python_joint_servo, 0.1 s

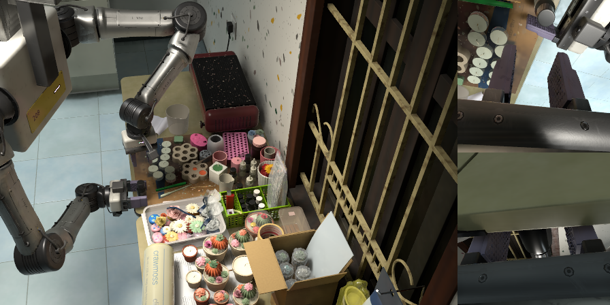R joints 21 16 -99 94 -76 -75 105, 311 58 29, 94 34 0, -34 94 0, 58. L joints 93 23 -124 132 69 -64 -125, 310 78 162, 0 0 -100, -85 -53 0, 37. Torso joints 128. Base. Camera 792 -1059 1279, -14 73 -67, 98 21 3
right.servo_j([0.358, 0.280, -1.735, 1.639, -1.322, -1.315, 1.831])
right.gripper.move(0.058)
left.servo_j([1.617, 0.400, -2.159, 2.299, 1.200, -1.123, -2.184])
left.gripper.move(0.037)
torso.move(0.128)
base.move(0.000, 0.000, 0.000)

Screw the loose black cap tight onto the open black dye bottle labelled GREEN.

right.servo_j([0.326, 0.303, -1.750, 1.672, -1.354, -1.338, 1.820])
left.servo_j([1.686, 0.475, -2.153, 2.363, 1.248, -1.129, -2.225])
left.gripper.move(0.070)
